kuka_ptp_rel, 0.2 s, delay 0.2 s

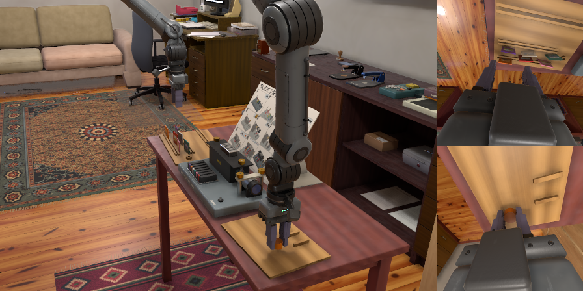R joints 1 58 -78 73 -12 -16 6, 108 -453 45, 0 0 -100, 99 -17 0, 27. L joints 8 62 -56 94 -45 -30 82, 267 398 171, 0 0 -100, -27 -96 0, 59. Torso joints 728. Base. Camera -540 -1175 718, 50 77 -39, 84 -54 1

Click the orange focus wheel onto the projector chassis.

R: PTP_REL {A1 -0.34, A2 -0.62, A3 0.47, A4 6.22, A5 -0.76, A6 -6.76, A7 1.59}
R: GRIP(0.3)
